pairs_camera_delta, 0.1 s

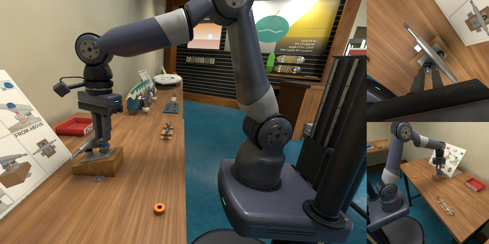R -226 38 499, -7 94 33, -91 -20 36, 18. Base. Camera 323, 7 -94 -33

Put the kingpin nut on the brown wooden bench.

position x=+0 y=+0 z=+0 rotation rx=-2.0 ry=+27.5 rz=+9.5 | base forward=+0 left=+0 turn_left=+0.0
